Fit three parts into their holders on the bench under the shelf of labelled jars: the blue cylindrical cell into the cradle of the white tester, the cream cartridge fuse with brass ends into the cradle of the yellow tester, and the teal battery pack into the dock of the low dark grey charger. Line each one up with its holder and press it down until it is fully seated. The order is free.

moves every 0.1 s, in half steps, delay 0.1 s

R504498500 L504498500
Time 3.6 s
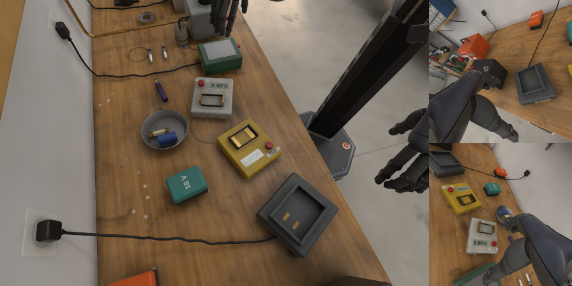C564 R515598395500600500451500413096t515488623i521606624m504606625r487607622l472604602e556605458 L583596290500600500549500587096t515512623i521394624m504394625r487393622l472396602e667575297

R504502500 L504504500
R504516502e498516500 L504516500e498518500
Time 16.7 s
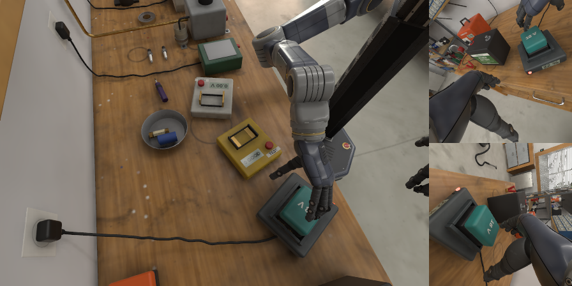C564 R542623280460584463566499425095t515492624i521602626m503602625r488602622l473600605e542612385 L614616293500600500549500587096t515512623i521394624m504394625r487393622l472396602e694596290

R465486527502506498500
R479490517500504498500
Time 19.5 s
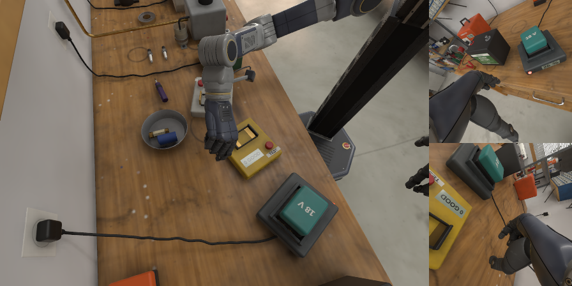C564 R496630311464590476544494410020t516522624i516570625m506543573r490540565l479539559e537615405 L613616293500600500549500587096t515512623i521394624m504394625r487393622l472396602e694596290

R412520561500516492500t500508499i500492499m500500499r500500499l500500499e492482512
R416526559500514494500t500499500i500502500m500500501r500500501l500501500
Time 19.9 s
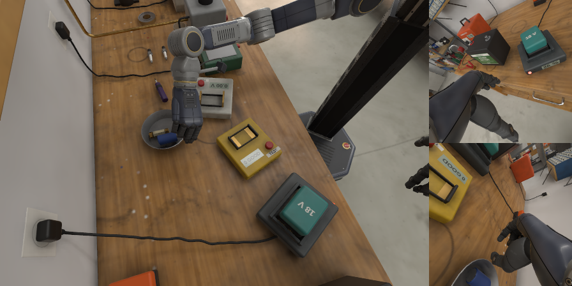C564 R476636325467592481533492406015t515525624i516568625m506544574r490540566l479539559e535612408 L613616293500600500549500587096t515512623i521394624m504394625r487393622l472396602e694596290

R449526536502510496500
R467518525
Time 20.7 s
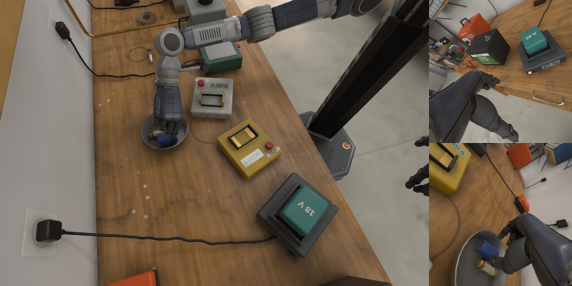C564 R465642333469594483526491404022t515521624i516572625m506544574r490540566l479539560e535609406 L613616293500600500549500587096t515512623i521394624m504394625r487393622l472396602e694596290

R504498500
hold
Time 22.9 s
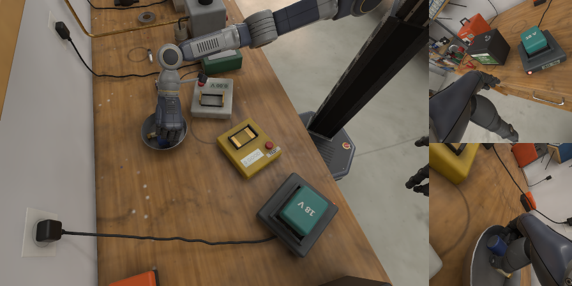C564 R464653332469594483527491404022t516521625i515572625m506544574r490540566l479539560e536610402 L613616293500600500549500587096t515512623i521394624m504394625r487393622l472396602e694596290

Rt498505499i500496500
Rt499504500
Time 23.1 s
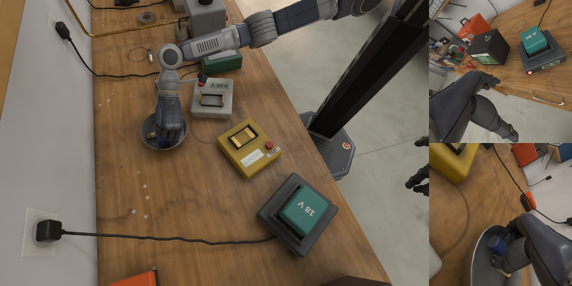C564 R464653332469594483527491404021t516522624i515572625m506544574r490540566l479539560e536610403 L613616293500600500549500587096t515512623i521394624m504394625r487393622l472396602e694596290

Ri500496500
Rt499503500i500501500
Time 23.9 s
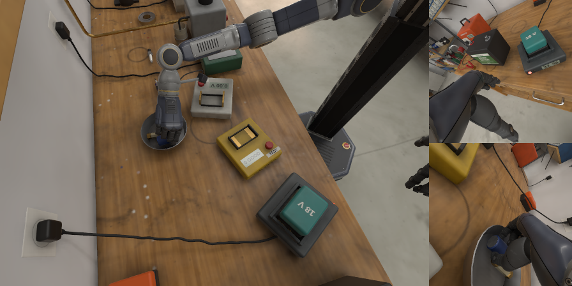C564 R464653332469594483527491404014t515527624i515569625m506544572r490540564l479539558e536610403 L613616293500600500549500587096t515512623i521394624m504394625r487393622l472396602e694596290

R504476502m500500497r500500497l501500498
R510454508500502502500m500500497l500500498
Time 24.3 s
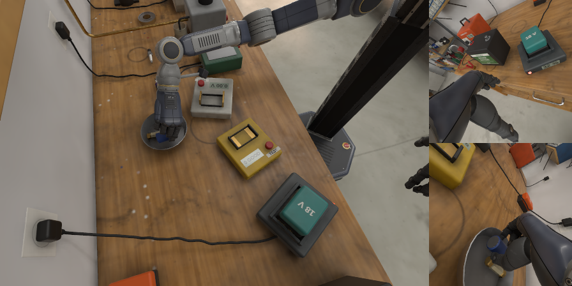C564 R465646333469593483526492404014t515527624i515568626m507544569r490540561l479539555e535610405 L613616293500600500549500587096t515512623i521394624m504394625r487393622l472396602e694596290

R551430542504512500500t501517495i502484495m500500497l500501498
R564446554504518500500t501519494i503481494m500500497r500501497l500501498
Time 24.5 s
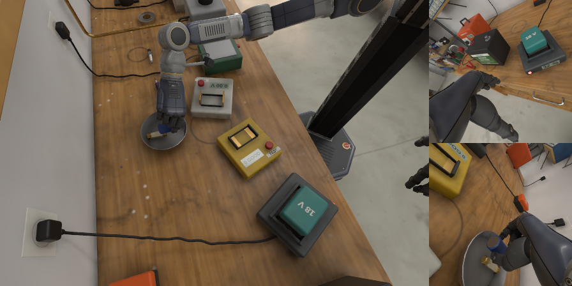C564 R469638337468594486522493403013t516527624i515568625m507544567r490540560l479539554e535611412 L613616293500600500549500587096t515512623i521394624m504394625r487393622l472396602e694596290

R574462563504522500500t501522493i503478493m500500497l500501498
R584480571506524500500t502524492i504477492m500501498
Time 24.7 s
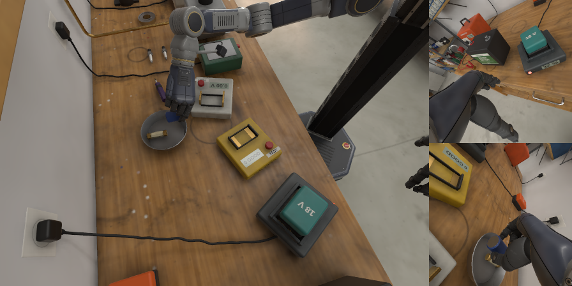C564 R476633343467594489514494401013t516528624i515568625m507544565r490541558l479540553e536615421 L613616293500600500549500587096t515512623i521394624m504394625r487393622l472396602e694596290

R589494575506524500500r499501499l500501499e535542581
R584504573506522498500m500501499l500501499
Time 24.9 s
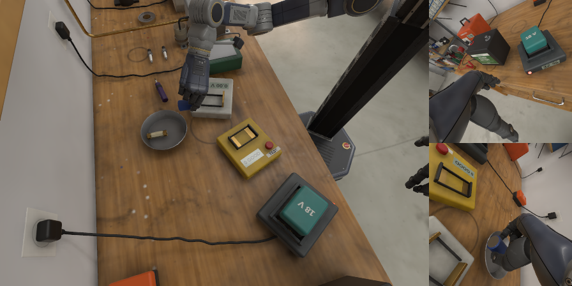C564 R485632351465594495505496400013t516528624i515567625m507544563r490541557l479541552e539620430 L613616293500600500549500587096t515512623i521394624m504394625r487393622l472396602e694596290

R572512562506520498500r499501499
R552514546504516498500
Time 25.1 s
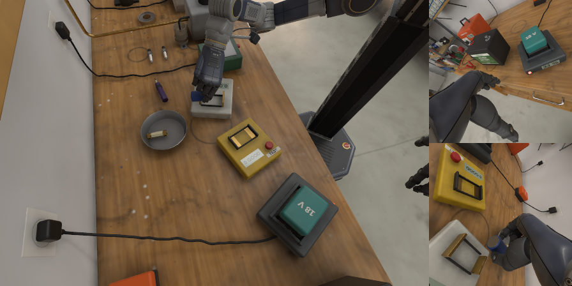C564 R494632359465594499497498400013t516528624i515567625m507545563r490541557l478541551e544624439 L614616293500600500549500587096t515512623i521394624m504394625r487393622l472396602e694596290

R533510527502510498500
R516506515r500502499
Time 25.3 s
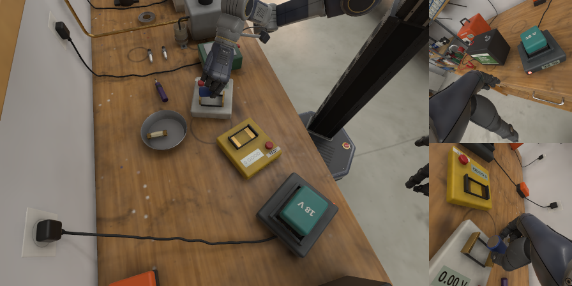C564 R499634364465594502491499400013t516528624i515567625m507545563r490542556l478542551e548628443 L613616293500600500549500587096t515512623i521394624m504394625r487393622l472396602e694596290

hold
R502498502502500500500
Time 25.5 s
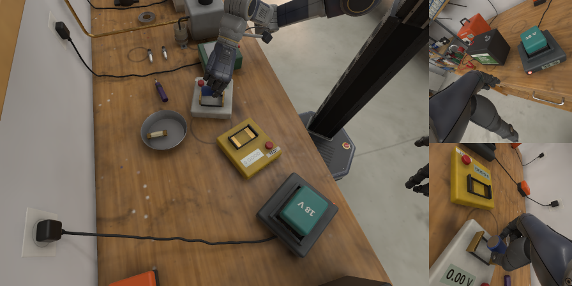C564 R500635365466594503491499400013t516528624i515567625m507545563r490543556l478542551e549630444 L613616293500600500549500587096t515512623i521394624m504394625r487393622l472396602e694596290

hold
hold
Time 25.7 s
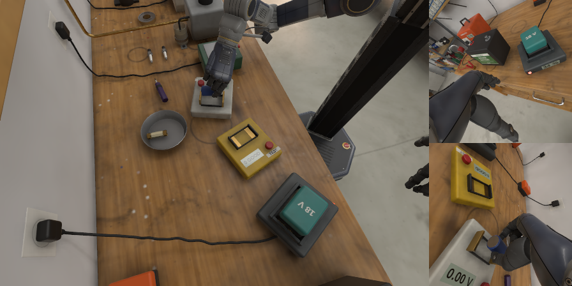C564 R500635365466594503491500400013t516528624i515567625m507545563r490543556l478542551e549630444 L613616293500600500549500587096t515512623i521394624m504394625r487393622l472396602e694596290

R504498500500500504500
R506500502502500508500
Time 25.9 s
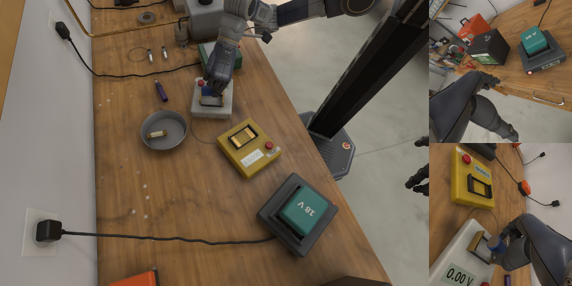C564 R500635365466594503491500400013t516528624i515567625m507545563r490543556l478542551e549629444 L613616293500600500549500587096t515512623i521394624m504394625r487393622l472396602e694596290

R508506502502500512500
R508512502501498516500
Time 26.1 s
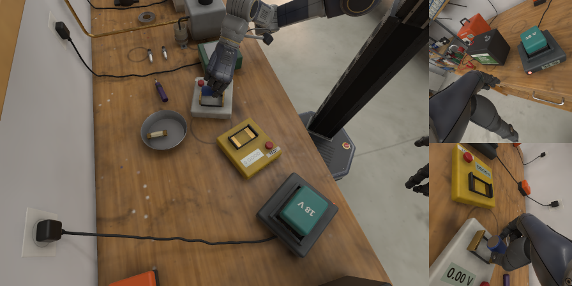C564 R500635365462593504490500400013t516528624i515567625m507545563r490543556l478542551e549630444 L613616293500600500549500587096t515512623i521394624m504394625r487393622l472396602e694596290

R506518502500498512500
R504522500e516514507
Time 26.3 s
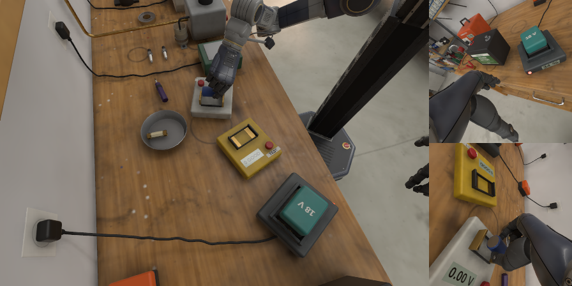C564 R501637365457590504491500400013t516528624i515567625m507545563r490543556l478542551e551632445 L613616293500600500549500587096t515512623i521394624m504394625r487393622l472396602e694596290

R504526500
R504524502
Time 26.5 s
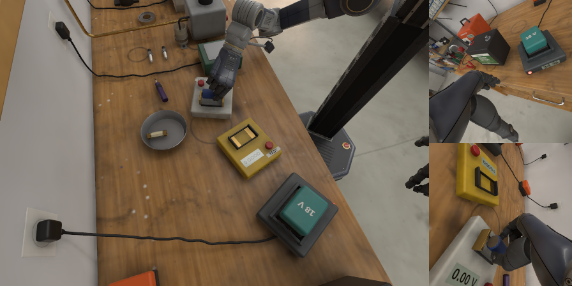C564 R501640365456590503491500400013t516528624i515567625m507545563r490543556l478542551e553634446 L613616293500600500549500587096t515512623i521394624m504394625r487393622l472396602e694596290

R504520502
R502516500
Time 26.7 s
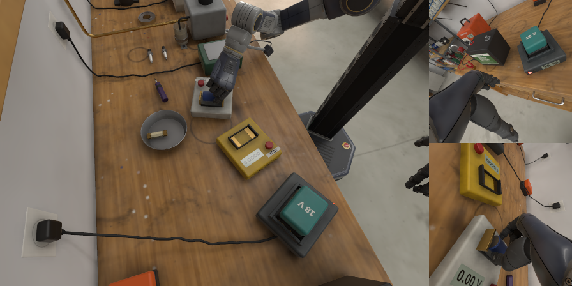C564 R501643365456590503491500400013t516528624i515567625m507545563r490543556l478542551e555636446 L613616293500600500549500587096t515512623i521394624m504394625r487393622l472396602e694596290

R502512500
R502506500
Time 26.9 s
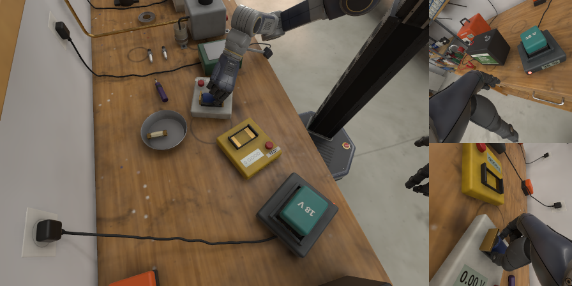C564 R501645365456590503491499400013t515528624i515567625m507545563r490543556l478542551e556637446 L613616293500600500549500587096t515512623i521394624m504394625r487393622l472396602e694596290

R502506500
hold
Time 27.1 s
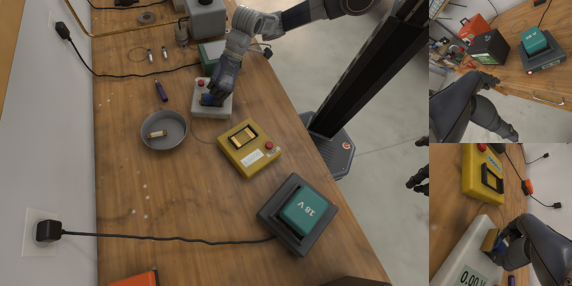C564 R501645365456590503491500400013t515528624i515568625m507545563r490543556l478542551e556638446 L614616293500600500549500587096t515512623i521394624m504394625r487393622l472396602e694596290

hold
R502502502t502515496i502485496
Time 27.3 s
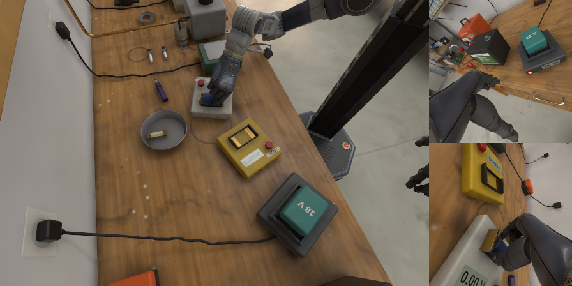C564 R501645365456590503491500400013t515528624i515568625m507545563r490543556l478542551e556638446 L614616293500600500549500587096t515512623i521394624m504394625r487393622l472396602e694596290

R502498502t500504499i500496499
Rt500499500i500501500
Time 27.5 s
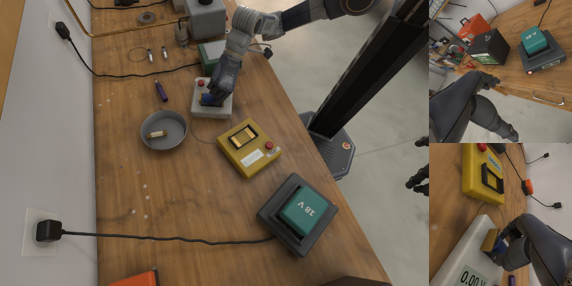C564 R501645365456590504491500400013t515528624i515568625m507545563r490543556l478542551e556638446 L614616293500600500549500587096t515512623i521394624m504394625r487393622l472396602e694596290

R502498500t500498500i500502500
R502496500t500496500i500503500
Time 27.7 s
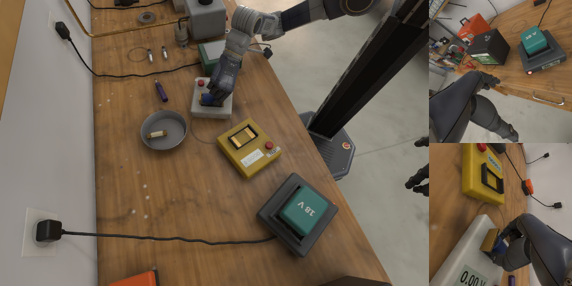C564 R501645365456590504491500400015t514527624i515570625m507545563r490543556l478542551e556637446 L613616293500600500549500587096t515512623i521394624m504394625r487393622l472396602e694596290

R502494500i500503500
R502488500t500497500
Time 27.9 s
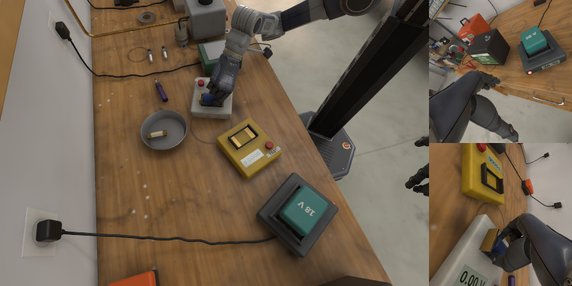C564 R501645365456590504491500400018t515525624i515571625m507545563r490543556l478542551e556637446 L613616293500600500549500587096t515512623i521394624m504394625r487393622l472396602e694596290

R502480500t500497500i501500500m500499504r500498504l500499503
R494468496500498502500m500499506r500499503
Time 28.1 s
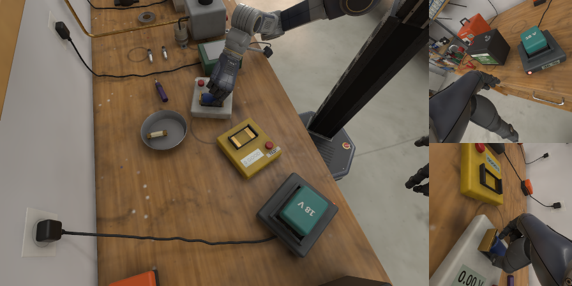C564 R500643365456590504491500400021t514523624i515573625m507545563r490543556l478542551e556637446 L613616293500600500549500587096t515512623i521394624m504394625r487393622l472396602e694596290

R480460487500496502500m500500507r500498507l501498506
R459462475502492504500m500500506r500500504
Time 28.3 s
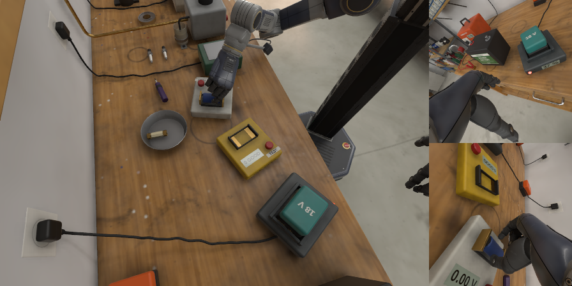C564 R499639364455589503492500400021t514522624i515572625m507544567r490542559l478541554e554635445 L613616293500600500549500587096t515512623i521394624m504394625r487393622l472396602e694596290

R439468462500486506500m500500505r500500504l500500503
R424478453500482508500t501500500m500499504r500500502l500500502e457456463
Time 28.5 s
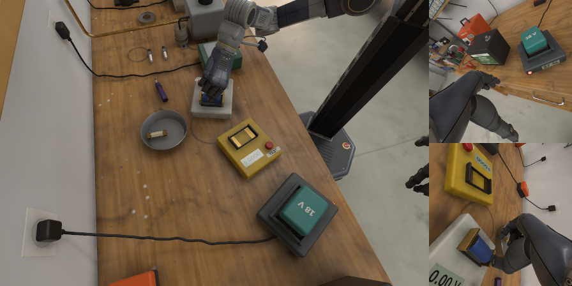C564 R493636361454589502496500400022t514521624i515572625m507544571r490541562l479539557e549631443 L614616293500600500549500587096t515512623i521394624m504394625r487393622l472396602e694596290

R416488449500480510500r500500502l500500502e460456455
R412494447498480512500e464462443
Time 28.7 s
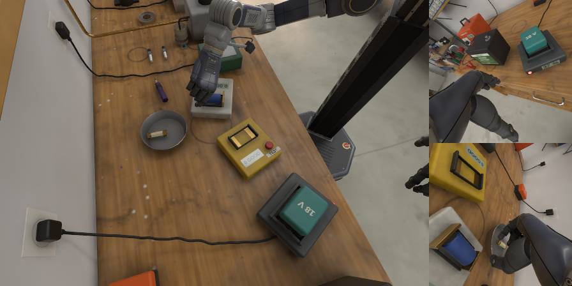C564 R484634355452588499504501400021t515521624i516572625m507543573r490541564l478540558e544625438 L613616293500600500549500587096t515512623i521394624m504394625r487393622l472396602e694596290

R410500447498480512500r500499501e468462435
R416512451498480510500r500499501
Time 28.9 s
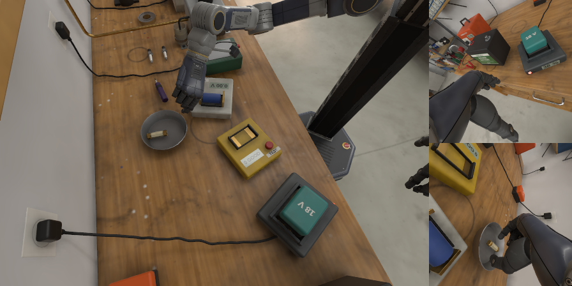C564 R473634349449586494511500401021t515521624i516572625m507543574r490542564l478539559e540621432 L613616293500600500549500587096t515512623i521394624m504394625r487393622l472396602e694596290

R423522455498482510500
R439530464498486508500r500499501
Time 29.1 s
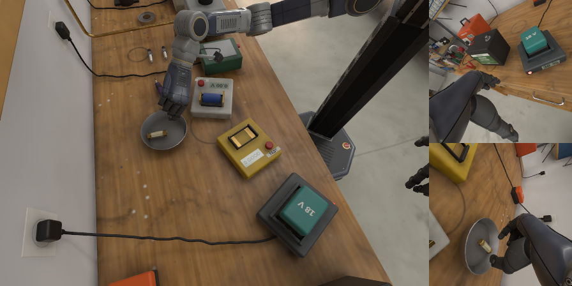C564 R464636343447584490519500402021t515521624i516572625m507543574r490541565l478539559e537617424 L613616293500600500549500587096t515512623i521394624m504394625r487393622l472396602e694596290

R457534473498490506500
R474530485500494506500r500500501
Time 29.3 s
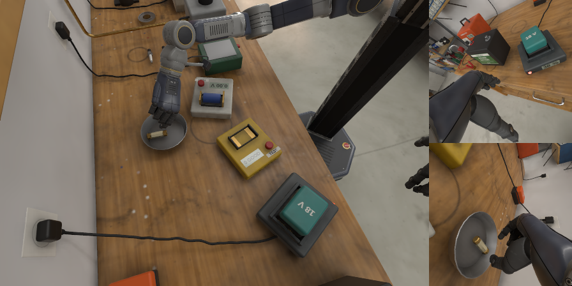C564 R457639339446583487524500403021t515521624i516572625m507543574r490540566l478539559e535614417 L613616293500600500549500587096t515512623i521394624m504394625r487393622l472396602e694596290

R486520494500496504500
hold
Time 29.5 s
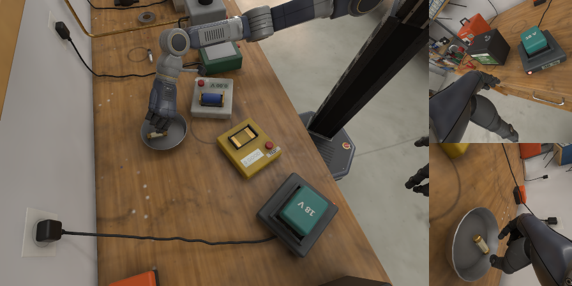C564 R455642337445582486526500403021t515521624i516572625m507543574r490540566l478539559e535613413 L613616293500600500549500587096t515512623i521394624m504394625r487393622l472396602e694596290

R502500500
hold
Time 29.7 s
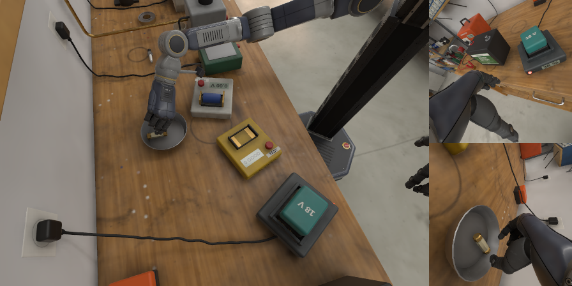C564 R454643337445582485526500403021t515521624i516572625m507543574r490540566l478539559e535612411 L613616293500600500549500587096t515512623i521394624m504394625r487393622l472396602e694596290

hold
R500508496500504500500
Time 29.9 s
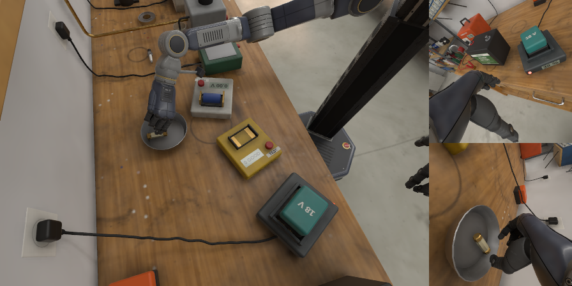C564 R454643337445582485526500403021t515521624i516572625m507543574r490540566l478539559e535613411 L613616293500600500549500587096t515512623i521394624m504394625r487393622l472396602e694596290

R496518494500508500500
R496528494500508500500
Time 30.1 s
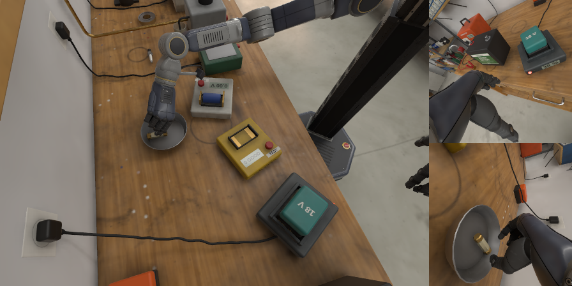C564 R454645337445582486524500403021t515521624i516572625m507543574r490540566l478539559e535613411 L613616293500600500549500587096t515512623i521394624m504394625r487393622l472396602e694596290

R496536496500506502500
R500534496
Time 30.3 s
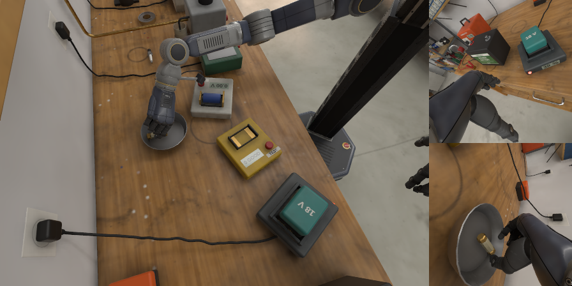C564 R453648336444582488521500402021t515521624i516572625m507543574r490540566l478539559e536614410 L613616293500600500549500587096t515512623i521394624m504394625r487393622l472396602e694596290

R502528500
R504516502500500500500
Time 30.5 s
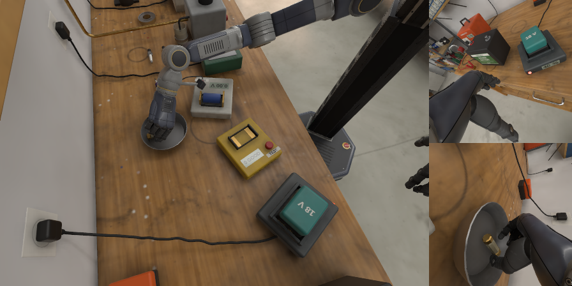C564 R452652336444582488521500402021t515521624i516572625m507543574r490540566l478539559e536616409 L613616293500600500549500587096t515512623i521394624m504394625r487393622l472396602e694596290

R504508500
hold
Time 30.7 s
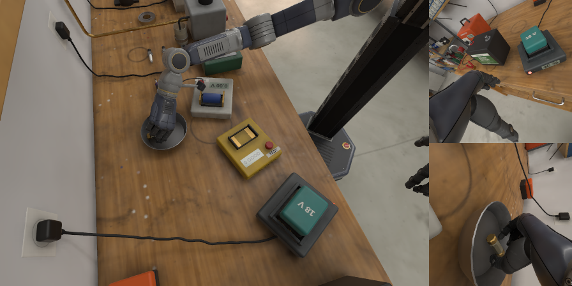C564 R452654336444582488521500402021t515521624i516572625m507543574r490540566l478539559e537616409 L613616293500600500549500587096t515512623i521394624m504394625r487393622l472396602e694596290

hold
R504498502
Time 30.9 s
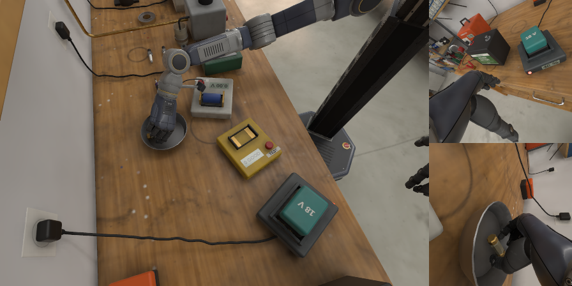C564 R452655336444582488521500402021t515521624i516572625m507543574r490540566l478539559e537617408 L613616293500600500549500587096t515512623i521394624m504394625r487393622l472396602e694596290

hold
Rt500504500i500496500
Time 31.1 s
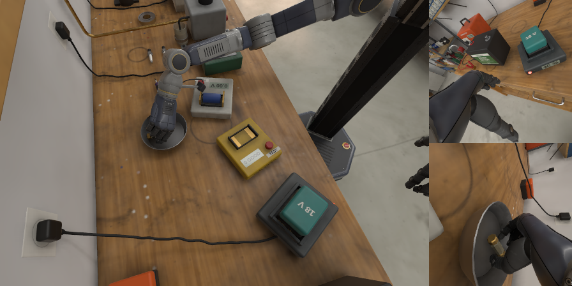C564 R452655336444582488521500402021t515521624i516572625m507543574r490540566l478539559e537617409 L613616293500600500549500587096t515512623i521394624m504394625r487393622l472396602e694596290

hold
Rt500504500i500495500
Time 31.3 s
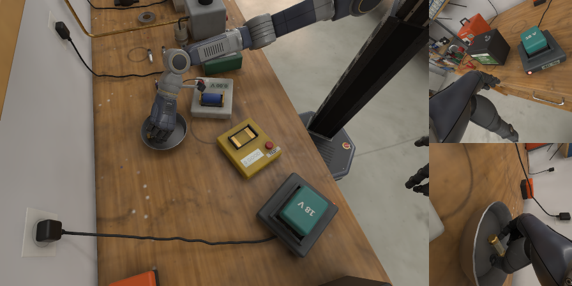C564 R452655336444582488521500402019t515523624i516570625m507543574r490540566l478539559e537617409 L613616293500600500549500587096t515512623i521394624m504394625r487393622l472396602e694596290

Rt500504500i500495500
Ri500495500
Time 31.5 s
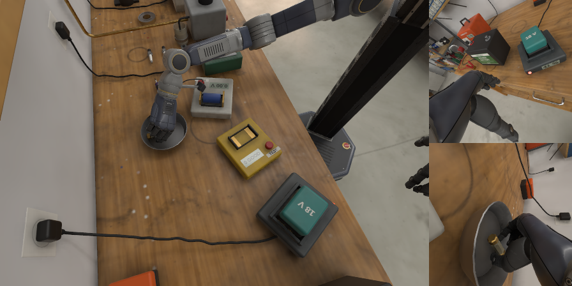C564 R452655336444582488521500402015t515525624i516568625m507543574r490540566l478539559e537617409 L613616293500600500549500587096t515512623i521394624m504394625r487393622l472396602e694596290

Rt500503500i500495500
Rt500504500i500495500
